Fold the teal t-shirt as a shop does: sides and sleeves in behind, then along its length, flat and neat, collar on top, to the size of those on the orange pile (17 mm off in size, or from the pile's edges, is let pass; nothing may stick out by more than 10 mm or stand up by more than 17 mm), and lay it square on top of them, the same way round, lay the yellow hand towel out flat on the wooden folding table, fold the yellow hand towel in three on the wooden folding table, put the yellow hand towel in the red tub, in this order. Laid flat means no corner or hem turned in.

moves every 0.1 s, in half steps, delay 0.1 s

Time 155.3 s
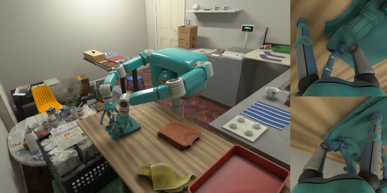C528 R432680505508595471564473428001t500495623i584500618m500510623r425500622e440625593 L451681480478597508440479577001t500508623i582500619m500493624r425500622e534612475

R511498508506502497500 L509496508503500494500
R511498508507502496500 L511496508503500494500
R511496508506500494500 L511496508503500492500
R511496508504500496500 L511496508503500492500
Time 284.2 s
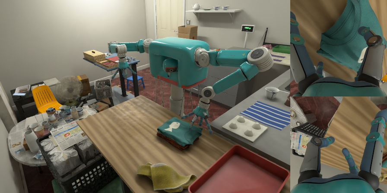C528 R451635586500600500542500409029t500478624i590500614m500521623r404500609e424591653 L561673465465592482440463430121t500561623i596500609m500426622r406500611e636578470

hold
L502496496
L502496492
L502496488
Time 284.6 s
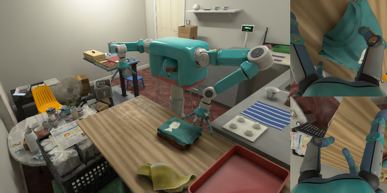C528 R451635586500600500542500409029t500478624i590500614m500521623r404500609e424591653 L561673465464592482440463430121t500561623i596500609m500426622r406500611e636577471

L502496486
L500496486
L498498486498498500500
L494498486
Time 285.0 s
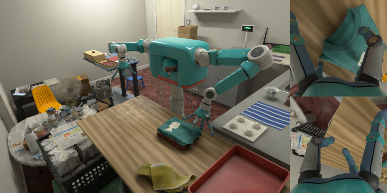C528 R451635586500600500542500409029t500478624i590500614m500521623r404500609e424591653 L561673461465592481440463429121t500561623i596500609m500426622r406500611e636577471

L492498486500500500500
L490496488
L490498490
L490498490
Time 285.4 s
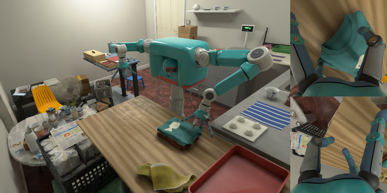C528 R451635586500600500542500409029t500478624i590500614m500521623r404500609e424591653 L559673459465592481440463429122t500561623i596500609m500426622r406500611e635579470

L490498492
L490498494
L490498494
hold
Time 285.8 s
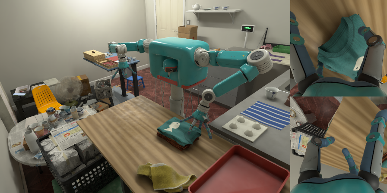C528 R451635586500600500542500409029t500478624i590500614m500521623r404500609e424591653 L557673457465592481440463429122t500561623i596500609m500426622r406500611e635581469

hold
hold
L516496514
L529492525
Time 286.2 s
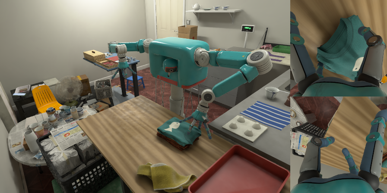C528 R451635586500600500542500409029t500478624i590500614m500521623r404500609e424591653 L557673457465592481440463429122t500561623i596500609m500426622r406500611e635582469

L523486524500500496500
L508480514500502490500
L494466508502502486500
L486452508502502482500
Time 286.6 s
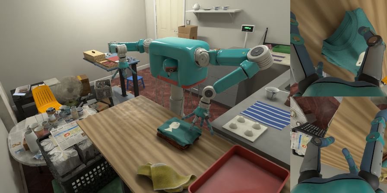C528 R451635586500600500542500409029t500478624i590500614m500521623r404500609e424591653 L560669461470594482437467430122t500561623i596500609m500426622r406500611e635576470

L482444512498504482500
L478444516494504482500
L474448515490502484500
L472450515488500486500
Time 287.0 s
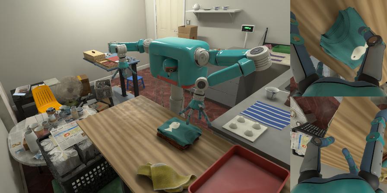C528 R451635586500600500542500409029t500478624i590500614m500521623r404500609e424591653 L556659464481596480432472432122t500561623i596500609m500426622r406500611e633577469

L470452517488500488500
L468452517488500488500
L468456519488502488500
L468458517488502488500
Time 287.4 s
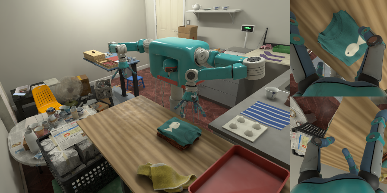C528 R451635586500600500542500409029t500478624i590500614m500521623r404500609e424591653 L549648468490595470429472435122t500561623i596500609m500426622r406500611e622589461

L468462517490500488500
L470466517490500490500
L472472515492500492500e432516483
L478478512494500492500e444498487
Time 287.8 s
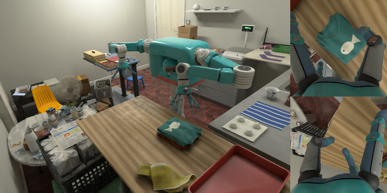C528 R451635586500600500542500409029t500478624i590500614m500521623r404500609e424591653 L543641470496593464427473437122t500561623i596500609m500426622r406500611e611595457

L488486508496500496500
hold
hold
hold
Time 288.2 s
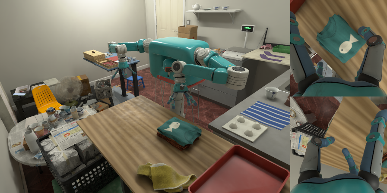C528 R451635586500600500542500409029t500478624i590500614m500521623r404500609e424591653 L540639472499592462426473438122t500561623i596500609m500426622r406500611e603594455

L506508488508500504500
L509516476516498508500
L515522466522498512500
L517526462524498515500
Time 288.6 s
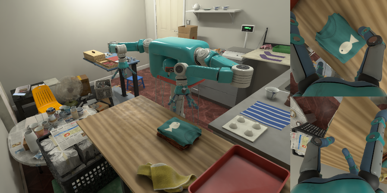C528 R451635586500600500542500409029t500478624i590500614m500521623r404500609e424591653 L542643467495596471428476435122t500561623i596500609m500426622r406500611e613592457

L517530458526498517500
L517532454528498517500
L517530454528498515500
L515528458526498515500
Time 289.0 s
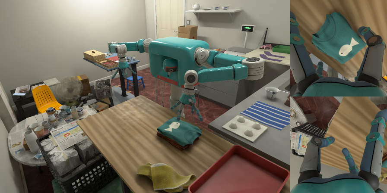C528 R451635586500600500542500409029t500478624i590500614m500521623r404500609e424591653 L545649459485598489431481430122t500561623i596500609m500426622r406500611e624587462

L513524464522498514500
L511518472518498512500
L508508484
hold
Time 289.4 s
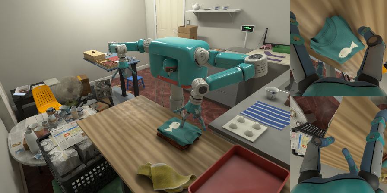C528 R451635586500600500542500409029t500478624i590500614m500521623r404500609e424591653 L547654452476597504434486426122t500561623i596500609m500426622r406500611e629584465

L500498502500500500500
L500498502
L500498500502500500500
L502500500506500504500
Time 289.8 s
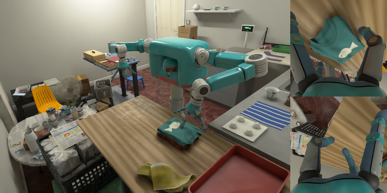C528 R451635586500600500542500409029t500478624i590500614m500521623r404500609e424591653 L547654452476597504434487426122t500561623i596500609m500426622r406500611e629584465

L502500502510502506500
L502502500514502510500
L500506500518502512500
L500512500520502512500
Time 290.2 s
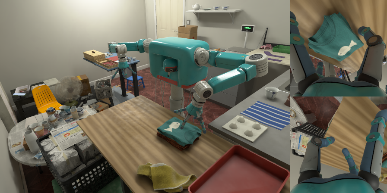C528 R451635586500600500542500409029t500478624i590500614m500521623r404500609e424591653 L547655452470594515434490426122t500561623i596500609m500426622r406500611e630585465

L498516502522504514500
L498518502524504515500
L498522502524504515500
L498524502524504513500
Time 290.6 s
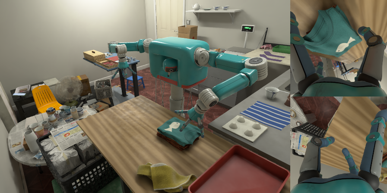C528 R451635586500600500542500409029t500478624i590500614m500521623r404500609e424591653 L547659452462588529432495426122t500561623i596500609m500426622r406500611e630588465

L498528502524502513500
L496530504516502510500
L496530506508502504500
L494530508
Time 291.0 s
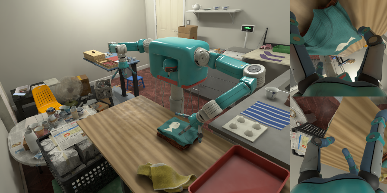C528 R451635586500600500542500409029t500478624i590500614m500521623r404500609e424591653 L545666453456579543431501428122t500561623i596500609m500426622r406500611e629599464

L492532506
L492528506
L494524506
L498512504
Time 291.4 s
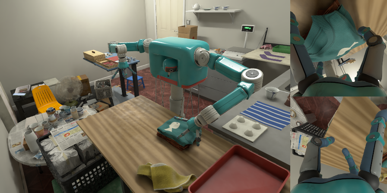C528 R451635586500600500542500409029t500478624i590500614m500521623r404500609e424591653 L544673455456579543431501428122t500561623i596500609m500426622r406500611e627604464

hold
L502498500
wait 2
L498498504500500502500
L496498506
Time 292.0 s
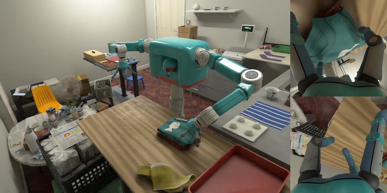C528 R451635586500600500542500409029t500478624i590500614m500521623r404500609e424591653 L544674455456579543431501428122t500561623i596500609m500426622r406500611e627605464

L496496506
L494496506
L494498508498500500500
L494498508
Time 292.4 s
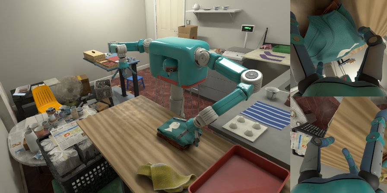C528 R451635586500600500542500409029t500478624i590500614m500521623r404500609e424591653 L543674456455578543431500428122t500561623i596500609m500426622r406500611e627605464

L496498508
L496498506
hold
hold
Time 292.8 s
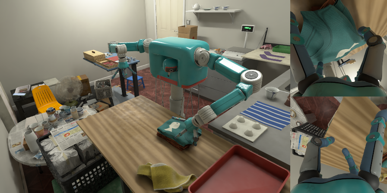C528 R451635586500600500542500409029t500478624i590500614m500521623r404500609e424591653 L541674457455579542431500428122t500561623i596500609m500426622r406500611e626605464

hold
L500496502
L498496504
L498498504
L498498504
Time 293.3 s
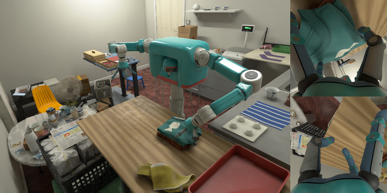C528 R451635586500600500542500409029t500478624i590500614m500521623r404500609e424591653 L541674458455579542431500428122t500561623i596500609m500426622r406500611e626605464

hold
hold
L500498502
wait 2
L500498502
L498498504
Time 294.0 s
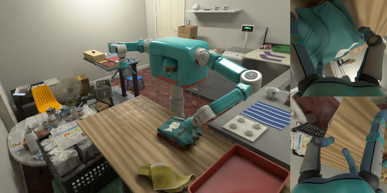C528 R451635586500600500542500409029t500478624i590500614m500521623r404500609e424591653 L540674458455579542431500428122t500561623i596500608m500426622r406500611e626605464

hold
L498496504
hold
L500498502
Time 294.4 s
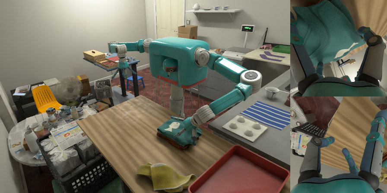C528 R451635586500600500542500409029t500478624i590500614m500521623r404500609e424591653 L540674459455579542431500428122t500561623i597500607m500426622r406500611e626605464

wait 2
L500498502
L498498504
hold
L498498504
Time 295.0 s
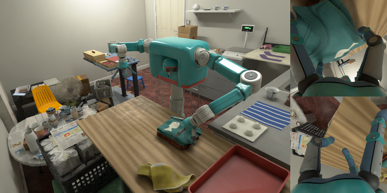C528 R451635586500600500542500409029t500478624i590500614m500521623r404500609e424591653 L540674459455579542431500428122t500561623i597500607m500426622r406500611e626605464

hold
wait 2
L500496502
L498496502
L498498502
